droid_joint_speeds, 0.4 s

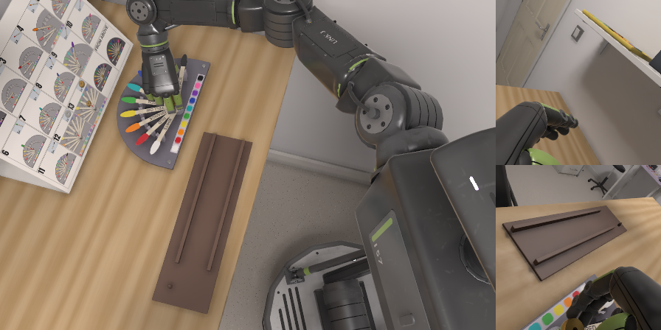R joints 38 67 -38 54 109 -95 -112, 387 -522 63, 0 1 -100, 1 100 1, 23, tips 15 27 124, 23 65 126, 6 65 125, -10 40 66, -21 39 60. L joints 62 41 -43 139 22 -98 136, 493 130 411, 70 -62 -35, -65 -76 3, 96, tips 15 12 123, 21 -106 124, 4 -106 125, -13 -107 122, -28 -104 102. Torso joints 472. Base. Camera 309 59 1035, -6 -37 -93, -98 18 -1

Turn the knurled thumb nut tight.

[-0.36, 0.18, 0.18, 0.26, 0.26, 0.42, 0.46, 0.96, 0.005, 0.040, -0.015, -0.002, -0.016, -0.006, -0.003, -0.017, -0.008, 0.000, 0.000, -0.006, 0.002, 0.000, -0.008, 0.00, 0.00, 0.00, 0.00, 0.00, -0.01, 0.00, 0.00, 0.000, 0.000, 0.000, 0.000, 0.000, 0.000, 0.000, 0.000, 0.000, 0.000, 0.000, 0.000, 0.000, 0.000, 0.000, 0.000, 0.000, 0.000, 0.000]
